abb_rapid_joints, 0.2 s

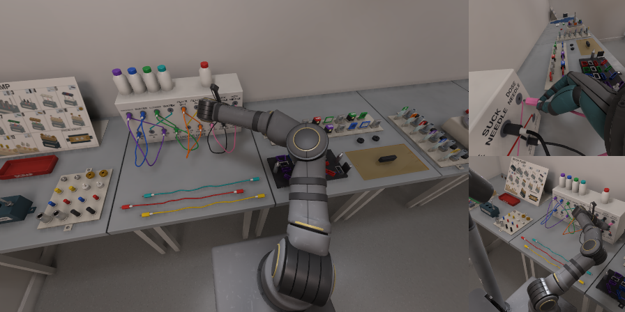R joints 27 65 76 82 65 -93 -3, 646 27 177, 79 -5 -61, -19 -97 -17, 0, tips 13 30 105, 14 46 106, 6 37 55. Torso joints 568. Base. Head -10 51. Camera 15 146 675, 62 -11 -78, -17 -98 0
MoveAbsJ [26.7,64.7,75.9,82.3,64.5,-92.7,-2.8], vmax, fine, tool0;
g_MoveTo 0.0;
Set_thumb [12.5,30.2,104.8];
Set_index [13.6,45.7,105.9];
Set_middle [5.7,36.9,55.0];
Set_torso [568.3];
Set_base [0.0,0.0,0.0];
Set_head [-10.0,50.9];

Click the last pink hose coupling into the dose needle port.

MoveAbsJ [26.7,64.7,75.9,82.4,64.5,-92.7,-2.8], vmax, fine, tool0;
Set_thumb [12.7,35.6,103.5];
Set_index [14.5,39.8,103.9];
Set_middle [5.7,36.9,56.5];
Set_base [0.2,0.0,0.0];
